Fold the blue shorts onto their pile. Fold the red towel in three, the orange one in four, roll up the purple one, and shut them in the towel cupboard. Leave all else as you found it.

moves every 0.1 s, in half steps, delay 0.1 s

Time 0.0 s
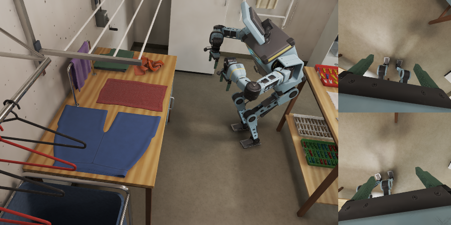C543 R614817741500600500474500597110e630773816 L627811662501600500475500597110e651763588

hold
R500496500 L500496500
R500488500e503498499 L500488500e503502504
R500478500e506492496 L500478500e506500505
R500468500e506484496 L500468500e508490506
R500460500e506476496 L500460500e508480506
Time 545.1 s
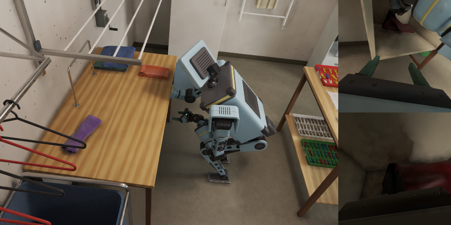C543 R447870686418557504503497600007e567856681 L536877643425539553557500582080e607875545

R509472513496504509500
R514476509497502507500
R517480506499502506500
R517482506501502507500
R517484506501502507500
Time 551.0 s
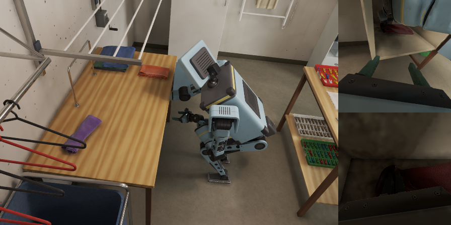C543 R439890678433571519499473596007e553844672 L536877643424539553557500582080e607875545

R500504500503498499496
R499506497505498498505
R499508497
R499508497504500500506
hold
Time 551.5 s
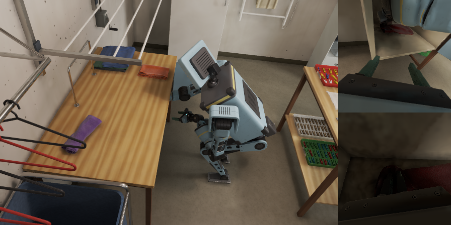C543 R439891677433571521498470595017e552843671 L536877643424539553557500582080e607875545

R498500499500500500506
R500500500500500500500
R500498500500500500506
hold
R499498502500500500507
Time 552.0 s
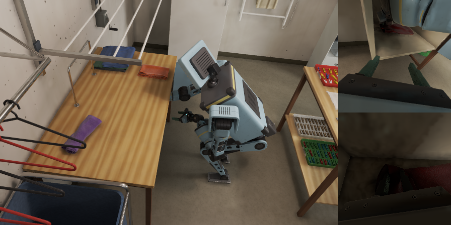C543 R439891677433571521498469595029e552843671 L536877643424539553557500582080e607875545

hold
R500496500
R504486500497500501500
R509476500492500503504
R510470502489500504500
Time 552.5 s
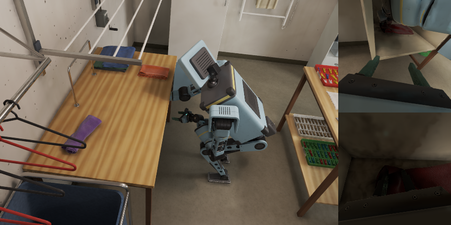C543 R440889677433571520498470595040e553844671 L536877643425539553557500582080e607875545

R508468502490500502500
R509470500490500502500
R512470499490502502500
R526472506490502502500
R541470511488504503500
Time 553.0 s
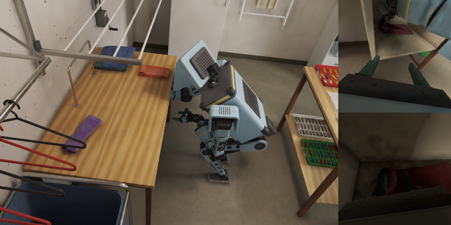C543 R443881677431571514499480598040e556848674 L536877643425539553557500582080e607875545

R550472515488504503500
R551472513486504502500
R550472515486504502500
R550472515486504502500
R549472512488504503500
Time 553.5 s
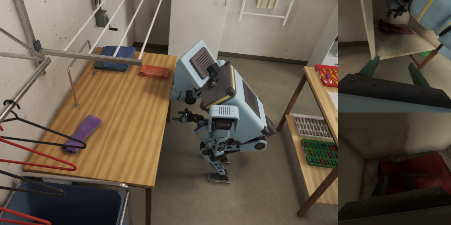C543 R456873681430571508504492600040e567857677 L536877643425539553557500582080e607875545

R545474512488504503500
R529484509
hold
hold
hold
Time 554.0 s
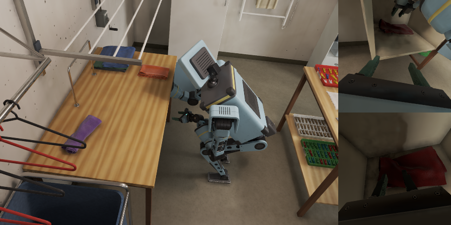C543 R464868683429570505506499600040e573861679 L536877643425539553557500582080e607875545

R488510521498506499514
R477520544498510499527
R474522554499512497500
R477522553499512497521
R475522552499512497500
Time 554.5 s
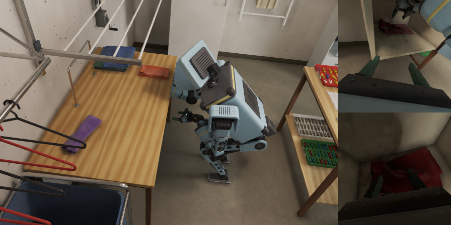C543 R460872692430571509513500599074e570859681 L536877643425539553557500582080e607875545

R476524551499512497503
R481524540499510497500
R486526531499508497503
R486528524499506497500
R487528523499506497500
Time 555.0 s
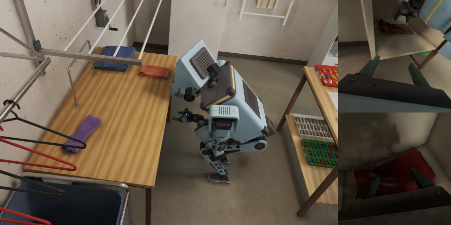C543 R455879703433573515522501598086e566855684 L536877643424539553557500582080e607875545

R488528521499506497500
R488526521501506498500
R493516514501504498500
R498506504501502498503
R500500500500500500500
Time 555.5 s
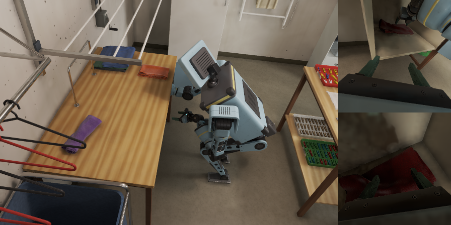C543 R452885708435574517526500596086e562852685 L536877643424539553557500582080e607875545

hold
hold
hold
R500506500
R500512500
R500514500
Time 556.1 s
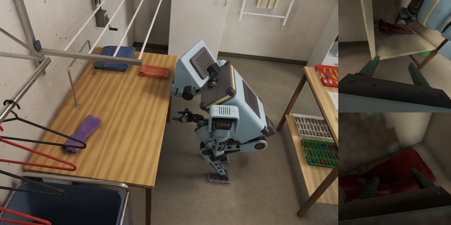C543 R452886708435574517526500596089e562852685 L536877643424539553557500582080e607875545

R501514498
R501514498
R500514500501498498500
R500510500
R500506500500500500500
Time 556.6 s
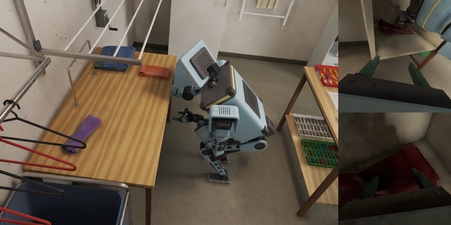C543 R452890708436575517525500597089e563852685 L536877643424539553557500582080e607875545

R500506500
R502506501500500500497
R500506500500500500509
R500506500
hold
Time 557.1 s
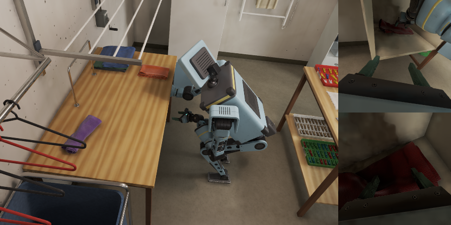C543 R452891708436575517526500597088e563852685 L536877643424539553557500582080e607875545

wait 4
R500504500
R497506501
R495504502500498500500
R493502501500494500500
R493502501500492500500
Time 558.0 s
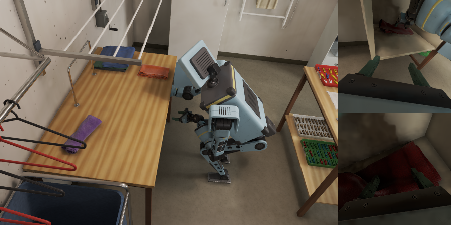C543 R452892708435574517525500597088e562852685 L536877643424539553557500582080e607875545

R493502501500492500500
R491502500500494500500
R490502502500494500500
R493502501498492499500
R493502501498492499500
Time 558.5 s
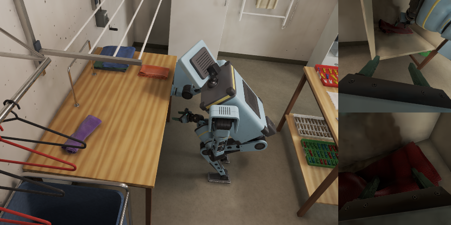C543 R450892708434574513519499598088e561850686 L536877643424539553557500582080e607875545

hold
hold
hold
R500502504500504500500
R501502507500508500500
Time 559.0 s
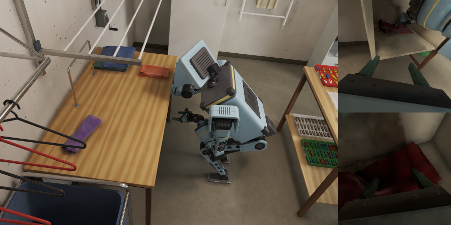C543 R449892708434575511516500599088e560849687 L536877643424539553557500582080e607875545

R502504510500510500500
R502504510500510500500
R502504510500510500500
R504502511500510500500
R503502512498510499500
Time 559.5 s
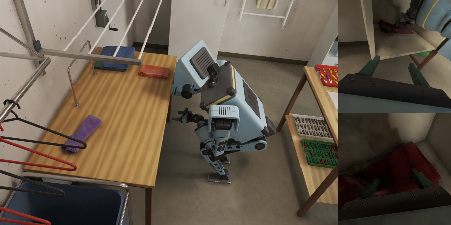C543 R449892710435574516524500597088e560849686 L536877643424539553557500582080e607875545

R503504512498510499500
R502504510500510500500
R502504510500510500500
R504504511500510500500
R503504512500510500500
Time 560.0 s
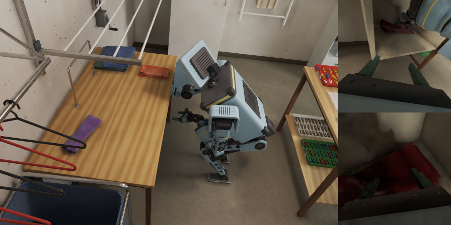C543 R450892713436574521532500595087e560849685 L536877643424539553557500582080e607875545

hold
hold
hold
R504486502499500497495
R508470502500498500490
R509460500500496500490
